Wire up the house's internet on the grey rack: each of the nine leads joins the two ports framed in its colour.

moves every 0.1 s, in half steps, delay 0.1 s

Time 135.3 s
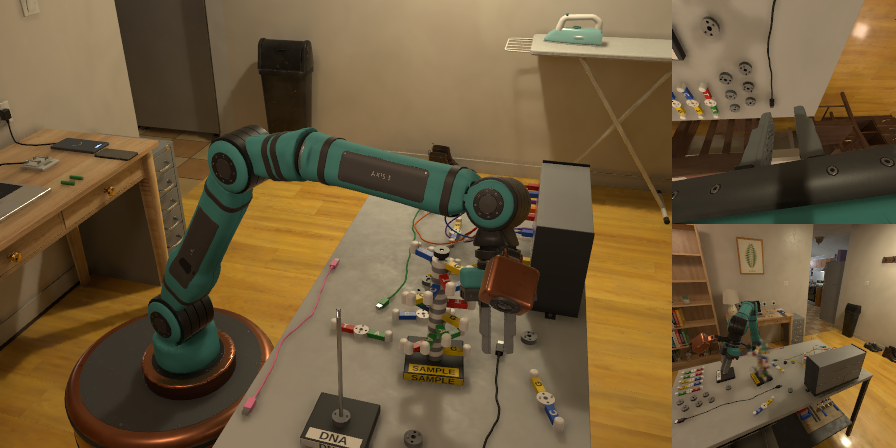C529 R562668436497589455600500494024

R453572359475534506500
R454578363472522506500
R457586369469512509500
R460594378466504509500
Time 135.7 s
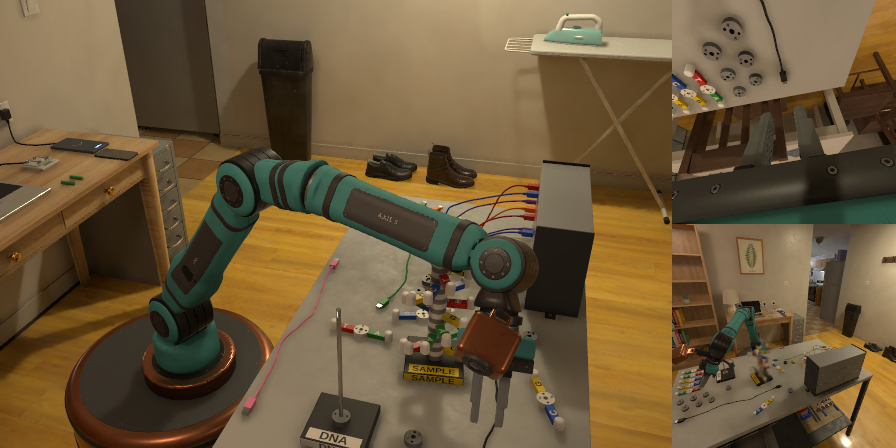C529 R553680410484582445596500473024

R466606389465502510500
R472616403462500510500
R479614427462500510500
R488596455466498509500
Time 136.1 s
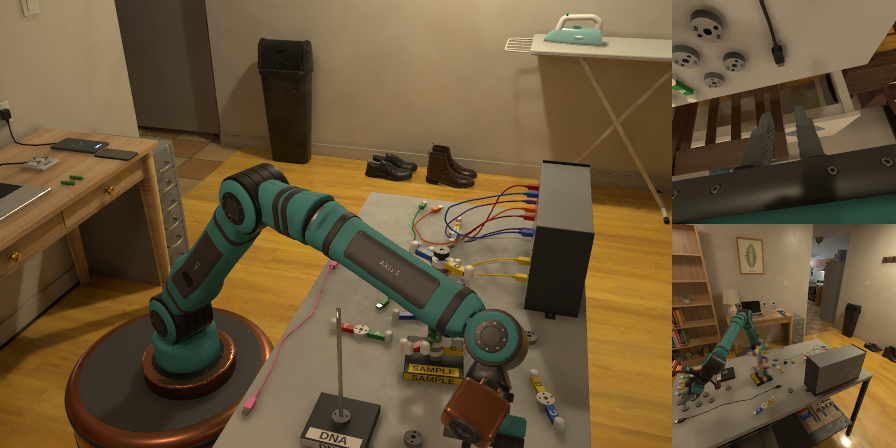C529 R546698390478568431595500470024

R495566482476498507500
R500532497
hold
hold
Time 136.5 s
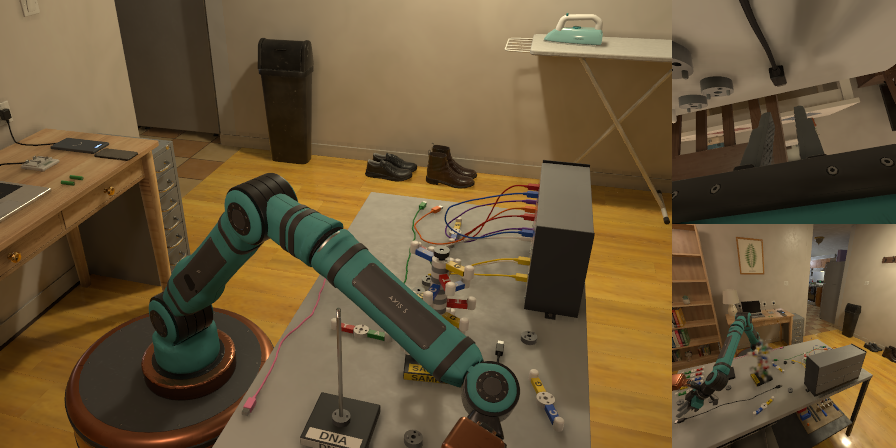C529 R545712383475555420596500471024

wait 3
R500496503
R501496504
hold
hold
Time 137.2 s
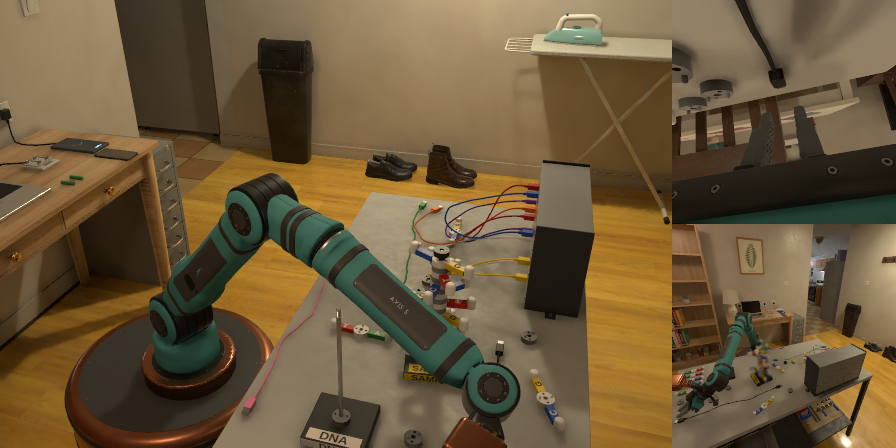C529 R545713384476555420596500471024

hold
R499514501
R497532500500502500500
R497544497
R497542497
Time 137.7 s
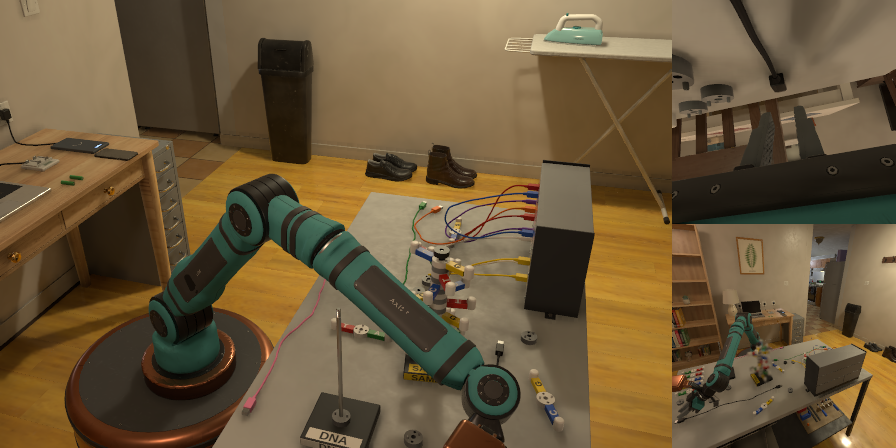C529 R545715384475555420596500471024

R499532499499502499500
R499522501
R500510503
R500502503500500500500
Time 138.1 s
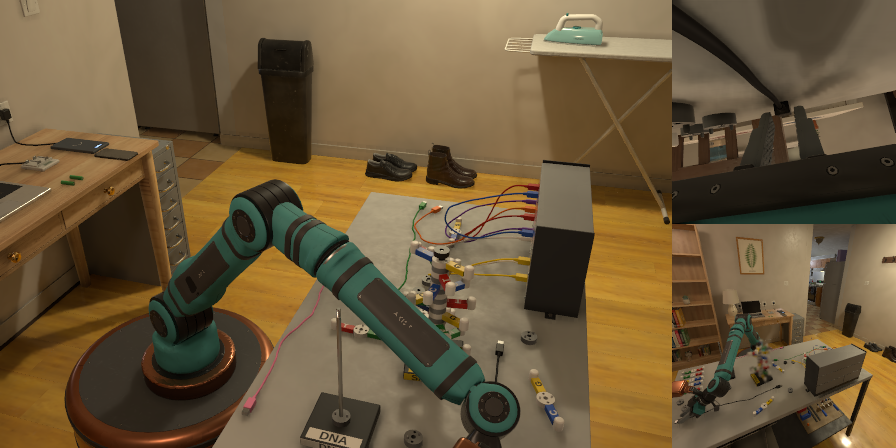C529 R545722383474555421595500469024

hold
R499496501500500500476
hold
hold
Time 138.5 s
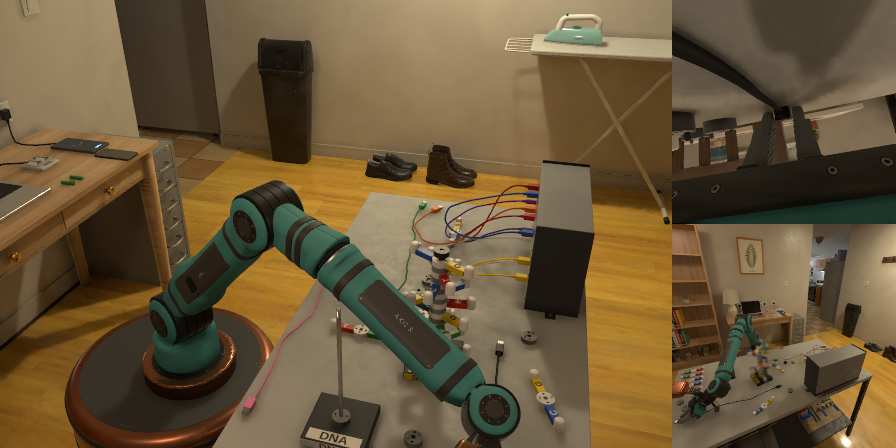C529 R545723383474555421595500469015

hold
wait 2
R500468503
R500434506500498500500
R504388513501496499500
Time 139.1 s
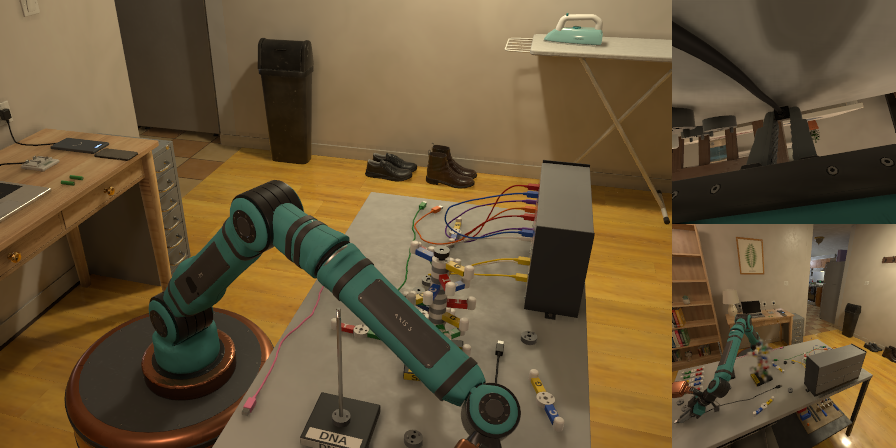C529 R545721383474555421595500469015

R507362521504494499500
R515346531504492499500
R520340539503492500500
R523342548501492499500
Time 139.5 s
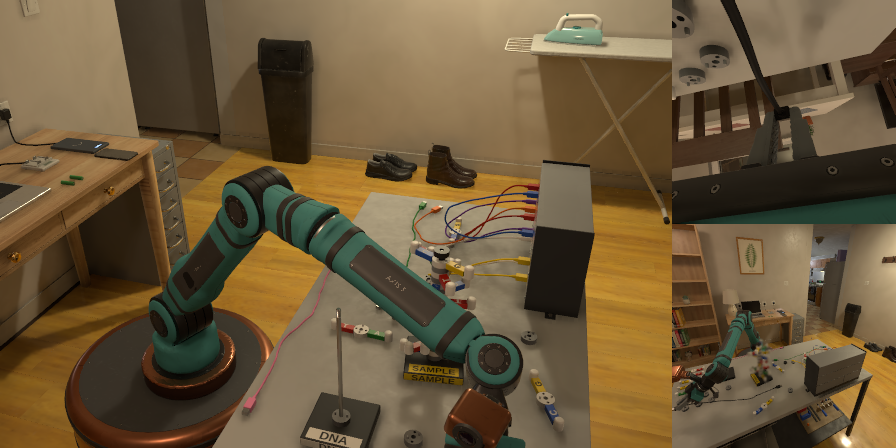C529 R547697387478557421596500473015

R528344555501492499500
R532348562501490499500
R536348569500490500500
R541356576500492500500
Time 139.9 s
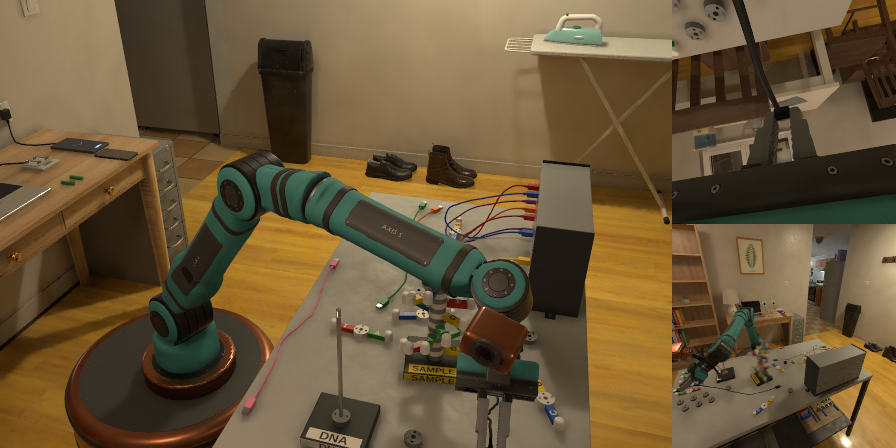C529 R552670396482558421598500478015

R545360583497492500500
R549366590497494500500
R551372597494492500500
R554380602494494500500
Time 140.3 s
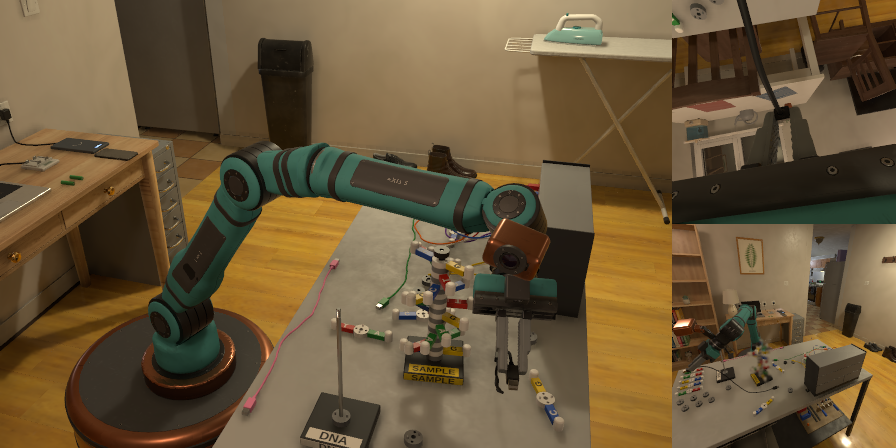C529 R560646410486557419598500483015

R554386608493492502500
R554390617494492500500
R553396621494492500500
R550400627494492500500
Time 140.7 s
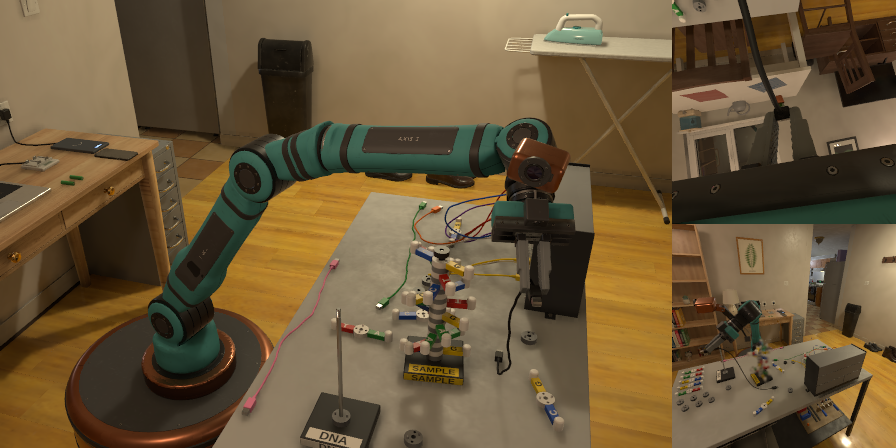C529 R570627429489554417599500487015

R547406629494492500500
R544410635497490500500
R542414638500486500500
R537418642506480500500
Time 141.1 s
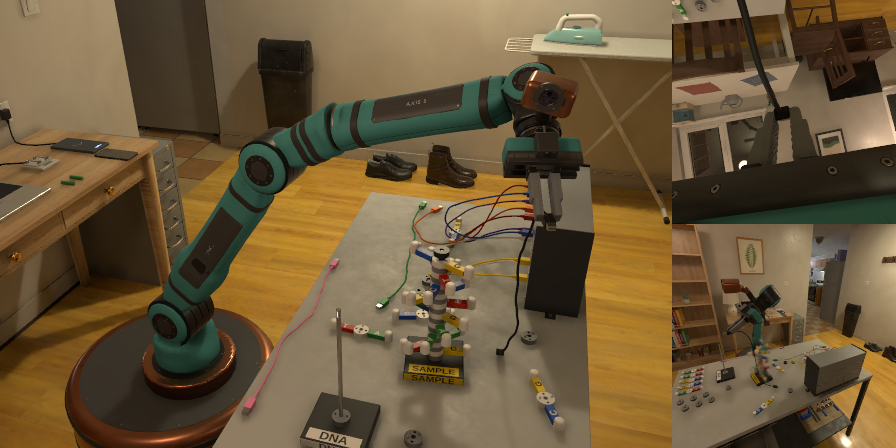C529 R579610452494552415600500493015

R532424645511474500500
R522426650517468500500
R512430651524462501500
R495434651527460504500
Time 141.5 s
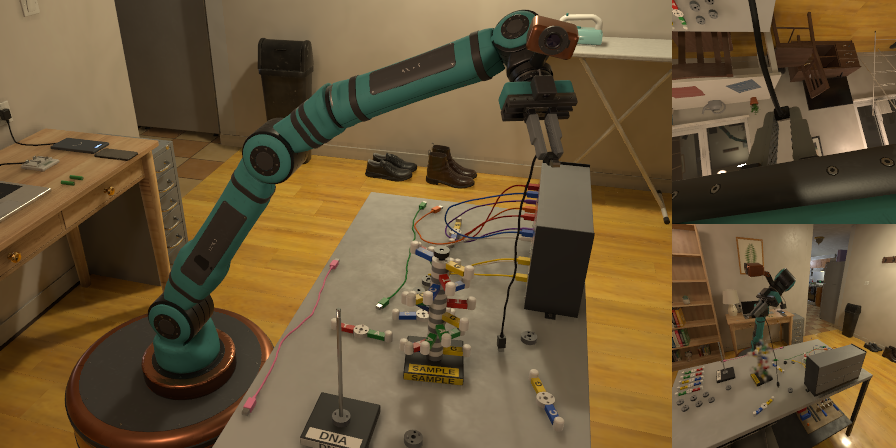C529 R585597478507558419600500509015

R474436650531460505500
R443442642530468507500
R414448629527478507500
R383460606524494507500
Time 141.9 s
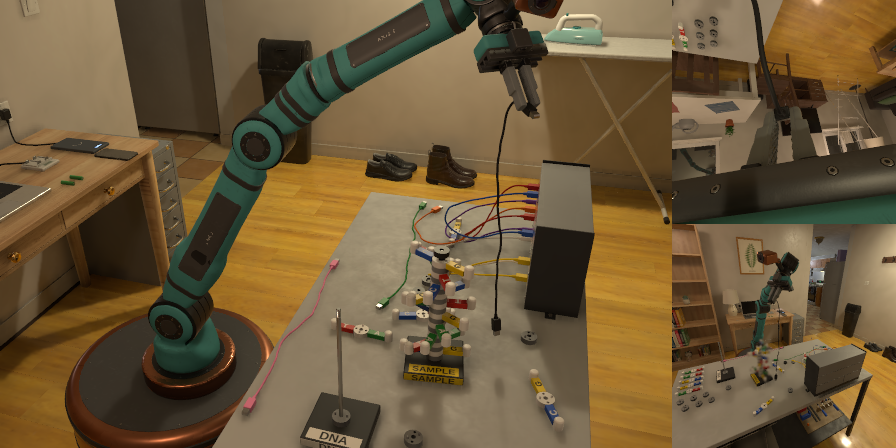C529 R580587504521571433595500531015

R360470587523506505500
R344484566520518505500
R337494553520524505500
R335508543517530505500
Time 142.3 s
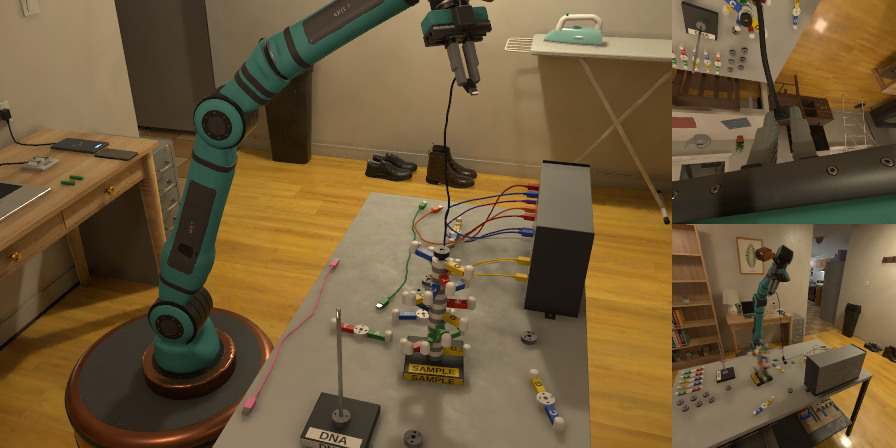C529 R556582519517579442596499527015

R335520538516532504500
R338538538514530503500
R346554540511526503500
R372582549509514503500
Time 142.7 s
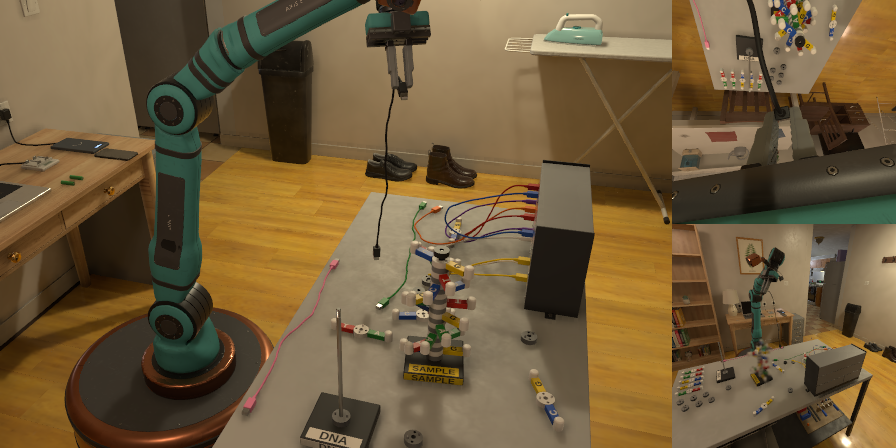C529 R527587526505585447600499509015

R405606555504500501500
R450628563499480501500
R487636565494466500500
R525640566493456499500
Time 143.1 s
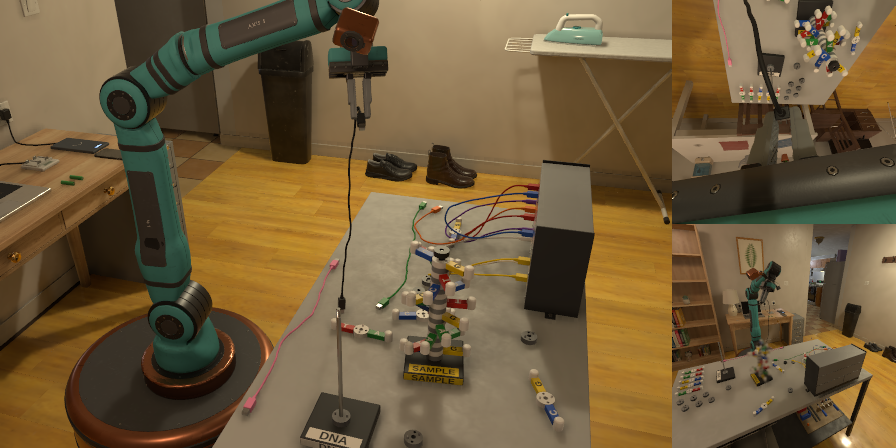C529 R512606536505585448599500511015

R550638566493452496500
R570632563491450494500
R584626562491452494500
R597620558490456493500
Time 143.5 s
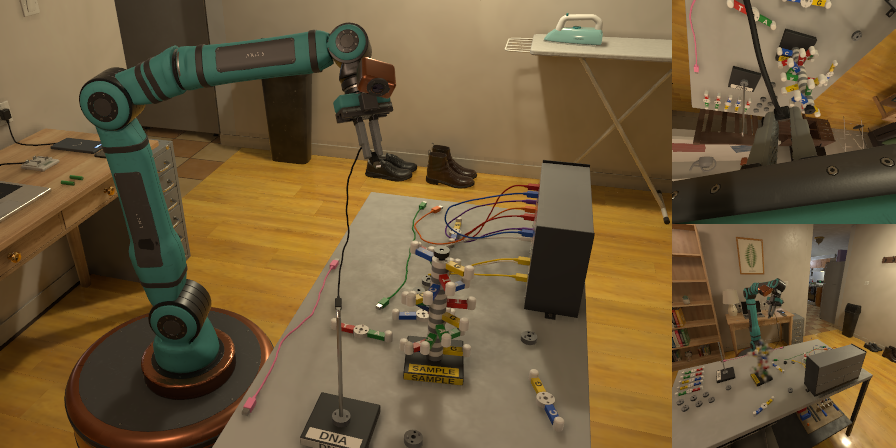C529 R521631547521582447592501539015

R607614556491460492500
R617606552491462492500
R624600550491462492500
R632594545490462490500
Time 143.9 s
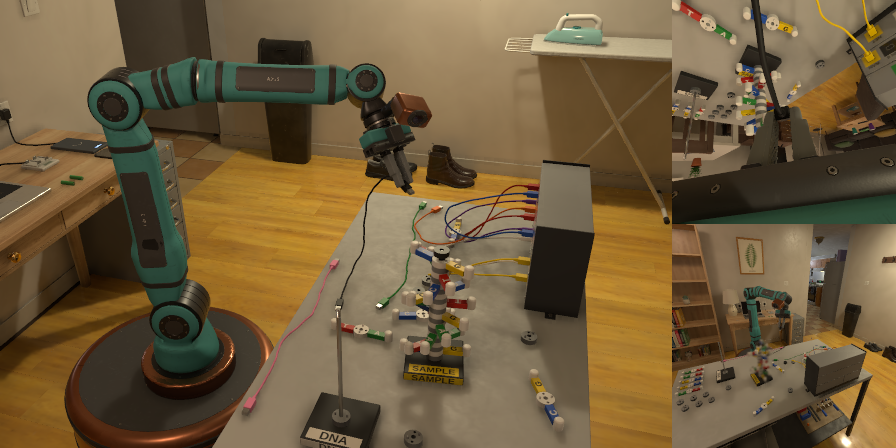C529 R540651557537578449580501560015

R636590540490462487500
R642584535490462485500
R643584530490462485500
R646584525488460483500
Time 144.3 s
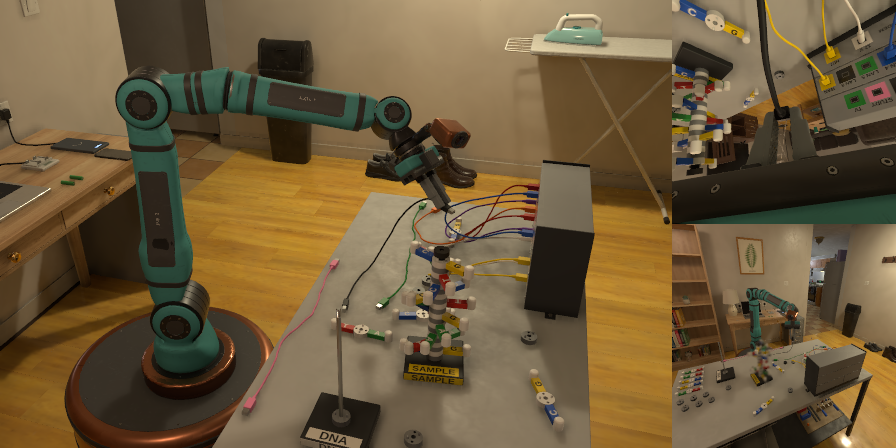C529 R563668564552572455565501576015

R645586518490460482500
R640588511490460479500
R630590504491460478500
R609586497493466479500
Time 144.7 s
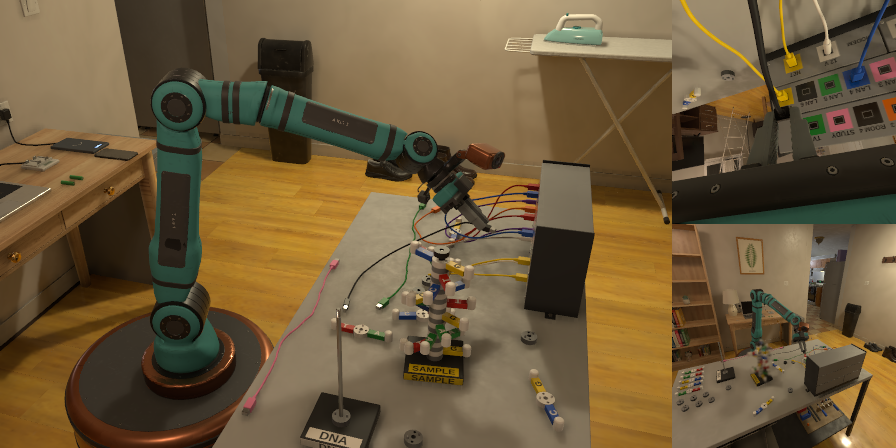C529 R588684567569563465545501589015

R586574492494472483500
R559546491497484489500
R539520488
R520500491
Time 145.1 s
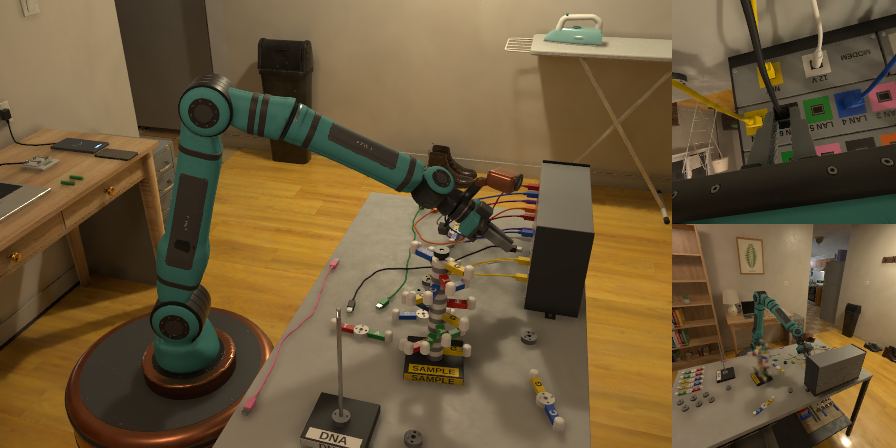C529 R603696567579556474531500595015

hold
R501496499
hold
hold
hold
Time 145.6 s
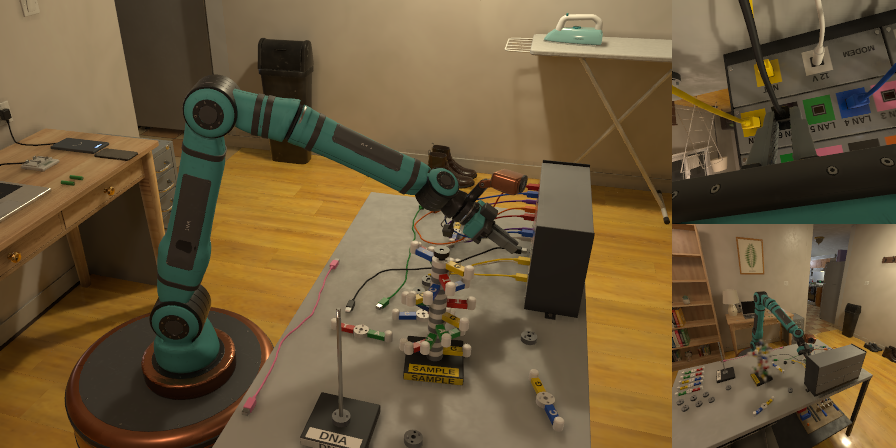C529 R605697566579555474531500595015

hold
R497496497
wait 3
R504498496
R510498493
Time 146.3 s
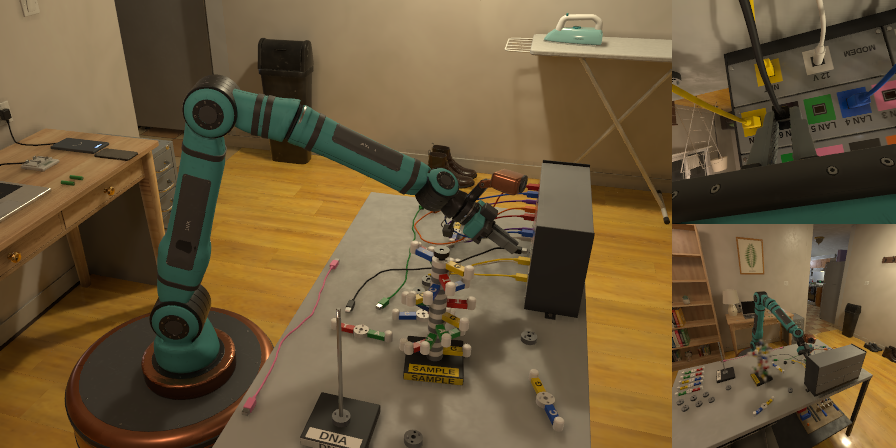C529 R605696566579555474531500595015

R514498491
R514496494
R514496494
R514498494
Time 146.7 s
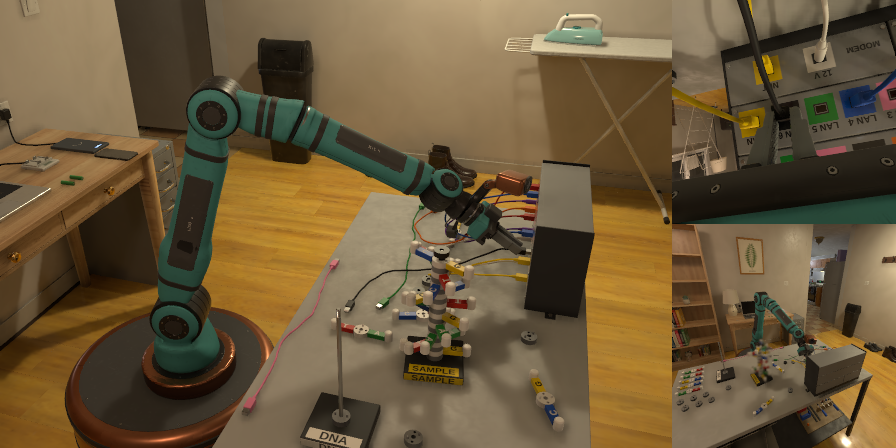C529 R607696565579555474531500595015

R515498493
R517498491
R520498491
R521498490
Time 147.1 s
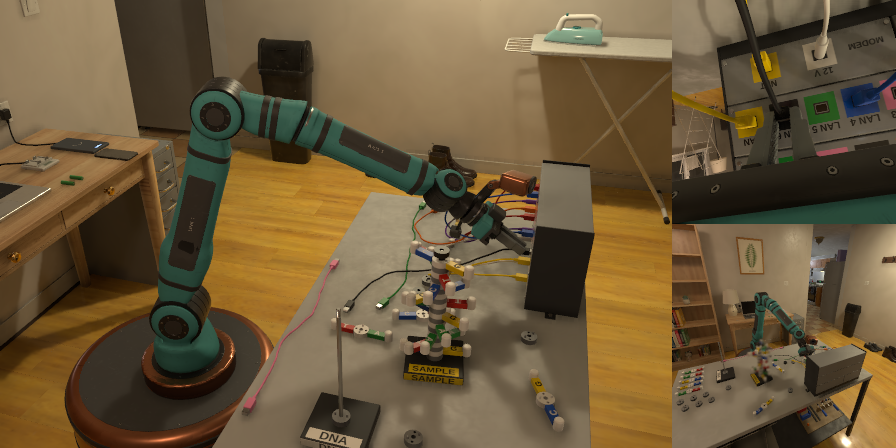C529 R609697564579556474531500595015

R517498491
hold
hold
R506496497
R497496500
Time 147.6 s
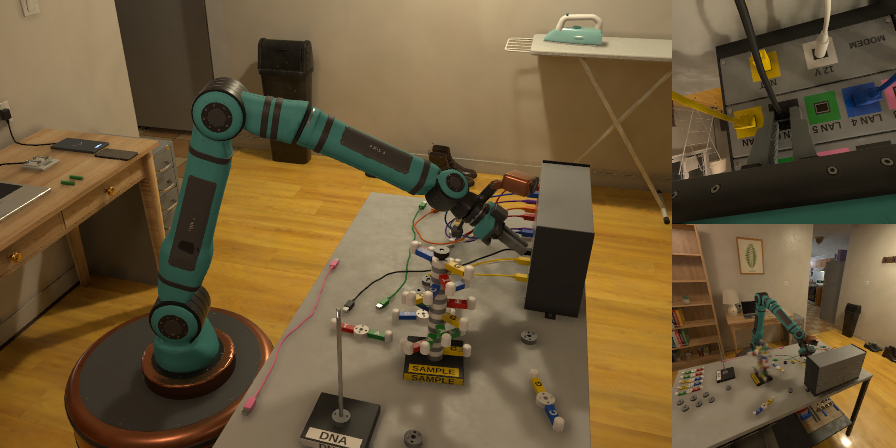C529 R610697564579556474531500595015

R494496500
hold
hold
R496496499500500500510
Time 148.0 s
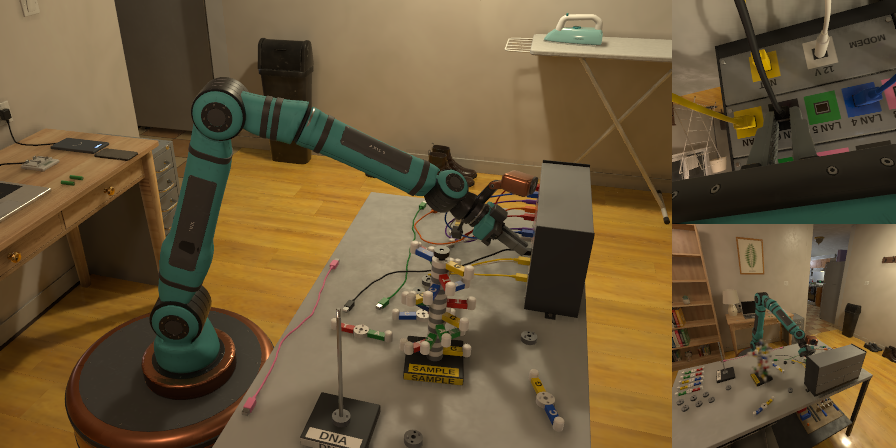C529 R610697564579555474531500595015

R496496499500500500509
hold
hold
R496494499
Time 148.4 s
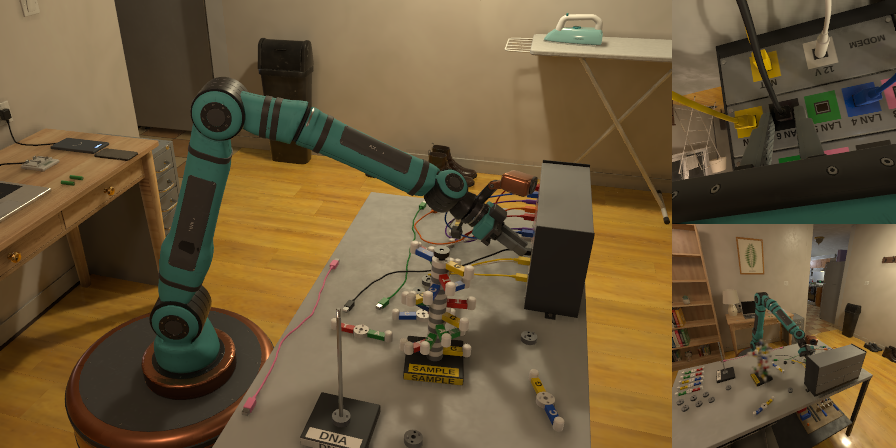C529 R610696564579555474531500595024

R479482499500502500500
R455468498501506501500
R418466493503522506500
R391474486506540511500
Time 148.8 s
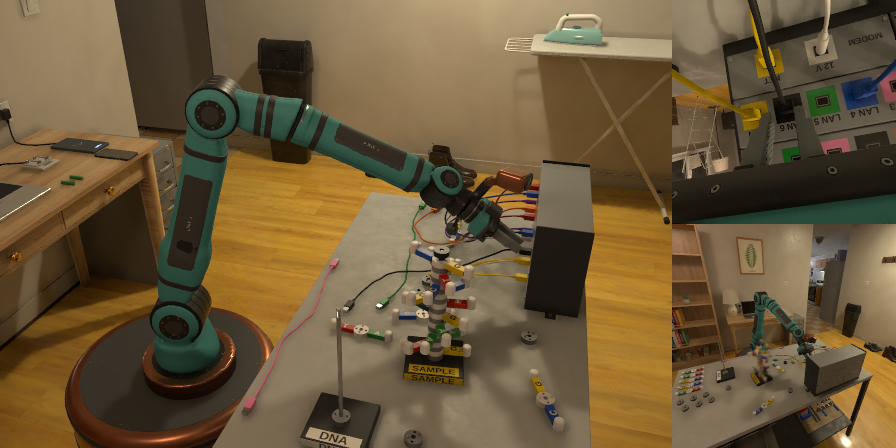C529 R605693564579556473533500594024

R378488479507554515500
R375496476509560517500
R377504475512564517500
R375508476513564515500
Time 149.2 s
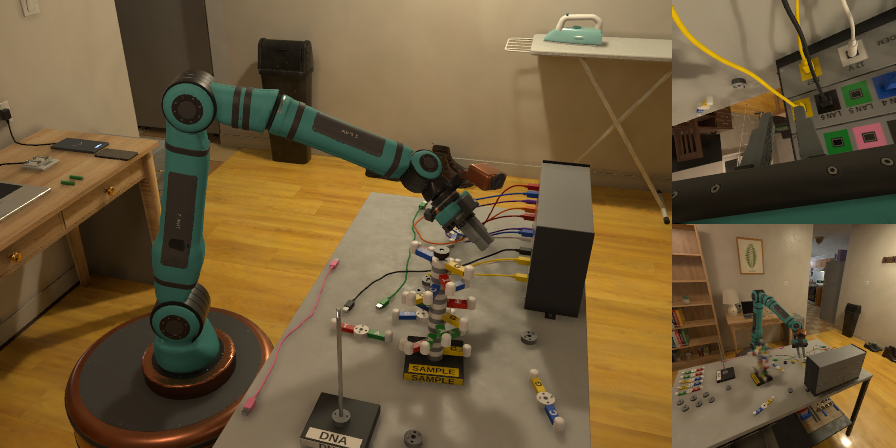C529 R584691560562563454560499580024

R375510479514564514500
R375514479514564514500
R377514481516564512500
R375516482517566511500
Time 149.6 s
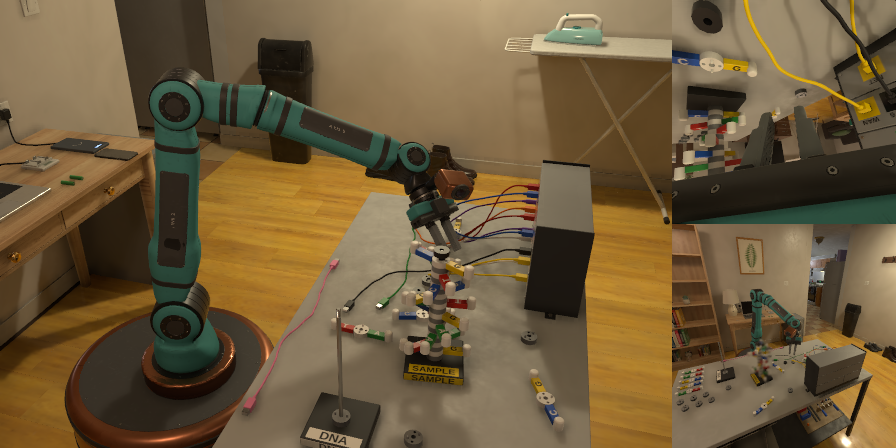C529 R563694556536572441586499551024

R375520482519566510500
R377522483520564508500
R378524485520564505500
R378524485520564503500
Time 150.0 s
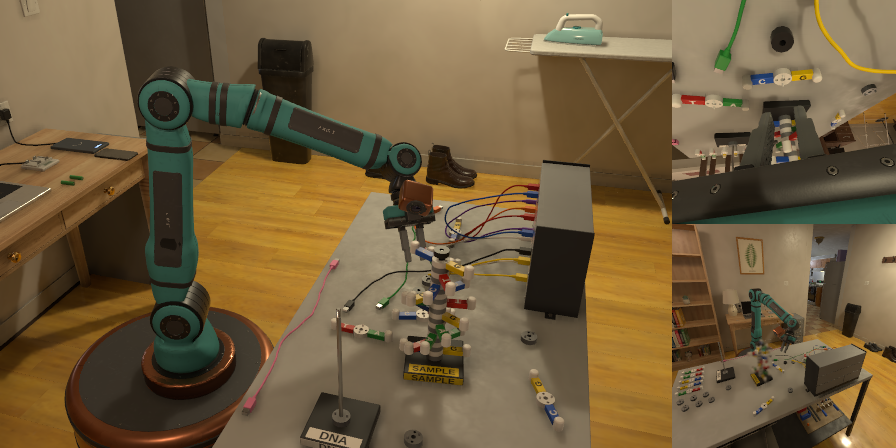C529 R542697554510580441599499515024

R381528488521564501500
R384532488520564500500
R384542488518562498500
R389550487516556498500
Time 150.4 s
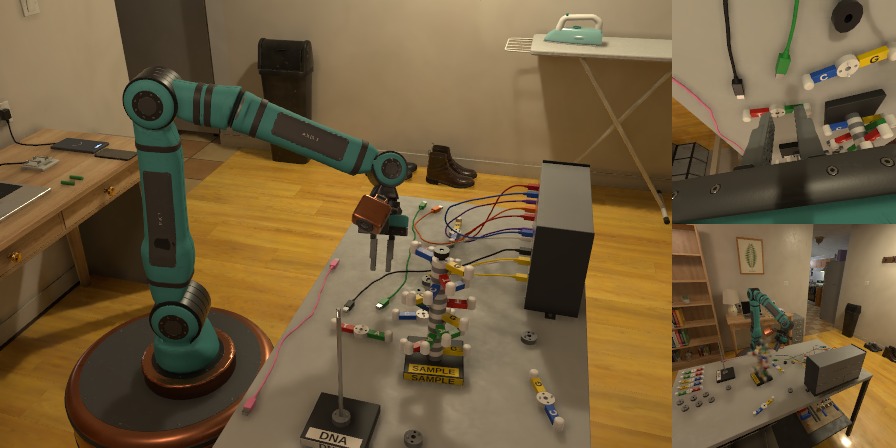C529 R521703551489587452597499477024

R411554491513538498500
R439552494507520498500
R469536498
hold
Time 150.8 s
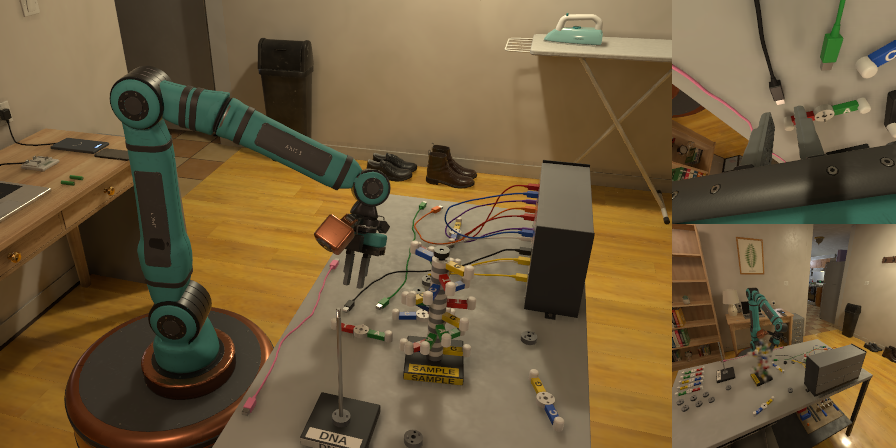C529 R507712550481590461590499456024

hold
hold
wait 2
R500500500
hold
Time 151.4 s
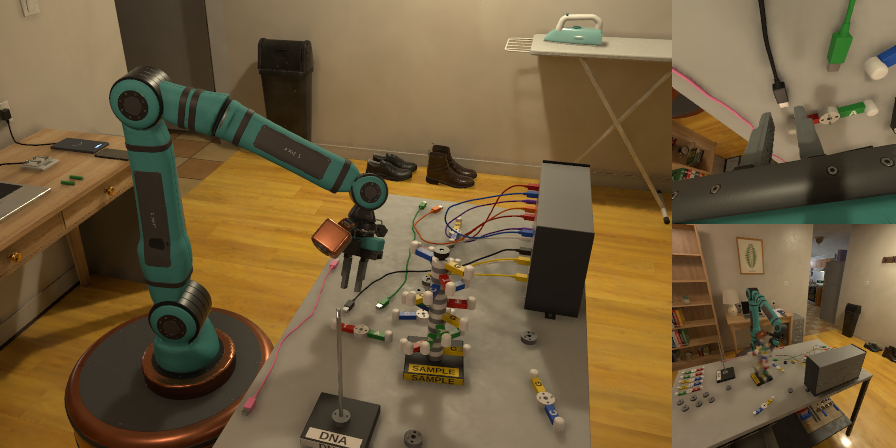C529 R506713550481590461590500456024

hold
hold
R496516499500502500500
R494534497
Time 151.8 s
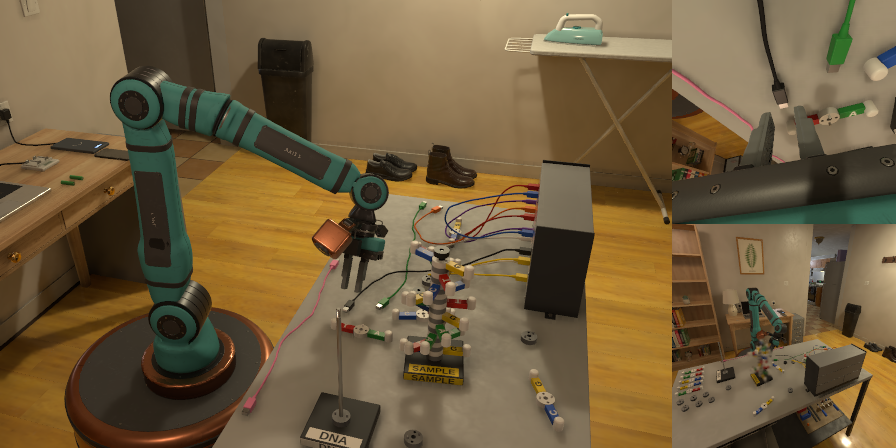C529 R506714550481590461590500456024

R494546497499504501500
R494544497
R496532499
R496524499
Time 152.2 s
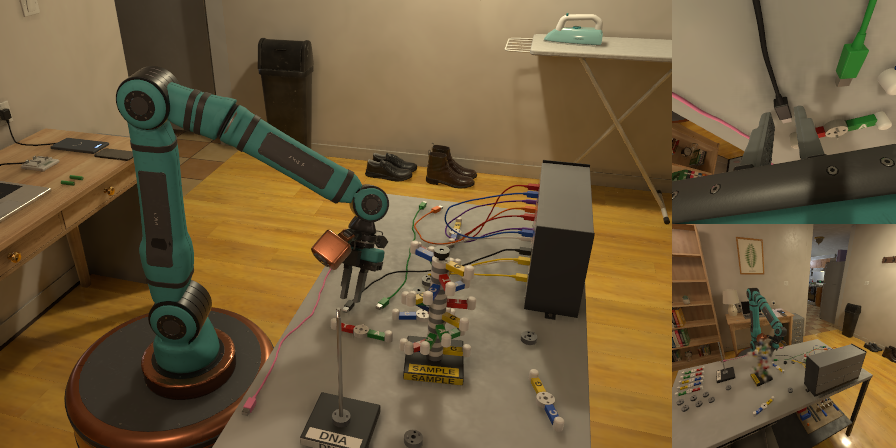C529 R506721549480590461589500454024

R497512500
hold
hold
R499498499500500500476
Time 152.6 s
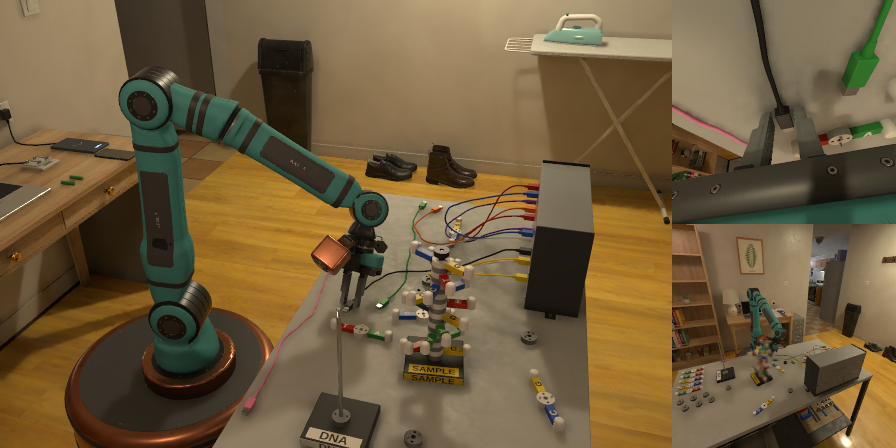C529 R505724549480590461589500454024

hold
hold
R499498501
hold
hold
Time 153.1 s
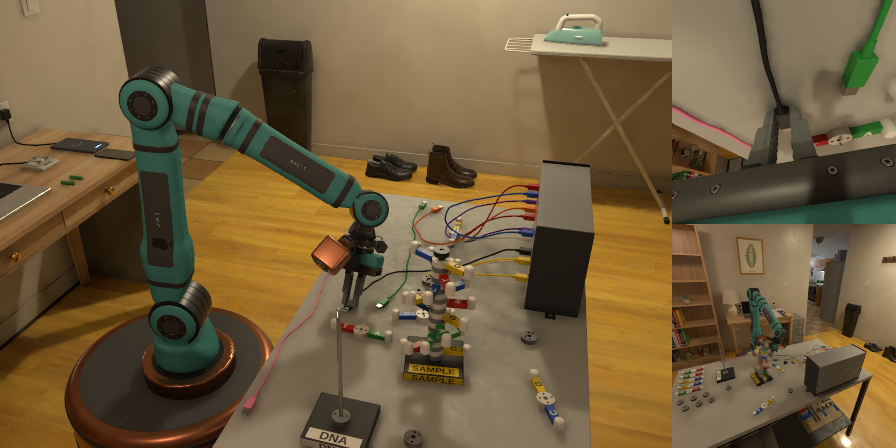C529 R505724549479590461589500454015

R500470503501496499500
R504440507501490499500
R513398518500470500500
R523376534500450500500
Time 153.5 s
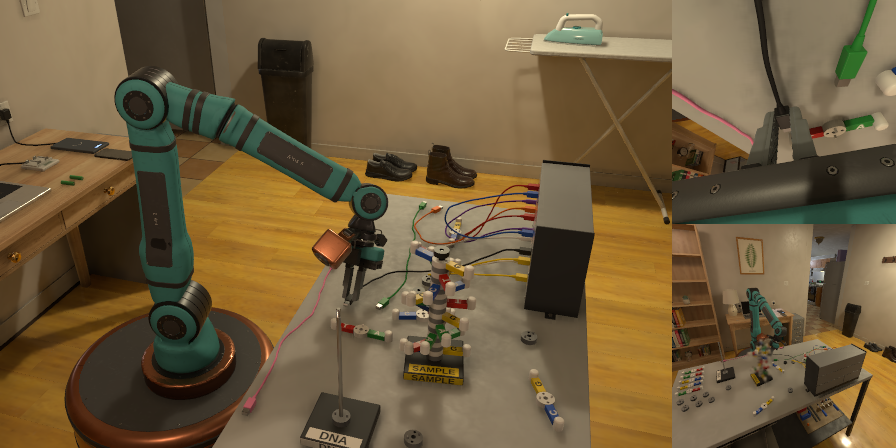C529 R506718550481590460591500457015

R539360552500438500500
R552360564501434499500
R569366573500436500500
R582376577501436499500
